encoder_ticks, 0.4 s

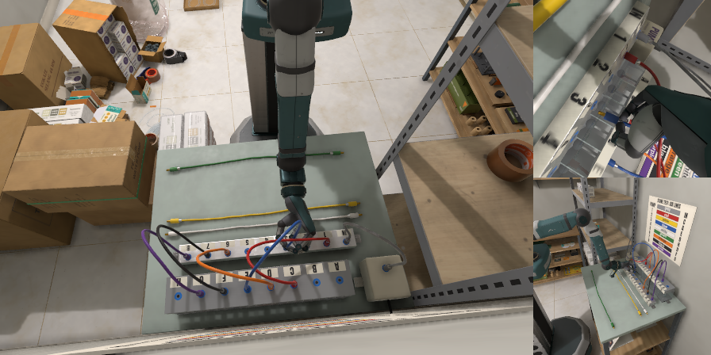R joints -4 69 98 -64 -79, 727 14 80, 79 -54 -30, 57 82 0, 0, tips 18 36 106, 19 53 108, 6 45 63. Torso joints 707. Base. Camera 884 -10 827, -44 -3 -90, -1 100 -3
2005,2837,3163,1324,1146,0,18,36,106,19,53,108,6,45,63,707,0,0,2048

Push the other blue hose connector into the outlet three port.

1997,2854,3162,1308,1147,0,19,49,99,22,41,100,6,45,63,707,0,0,2048
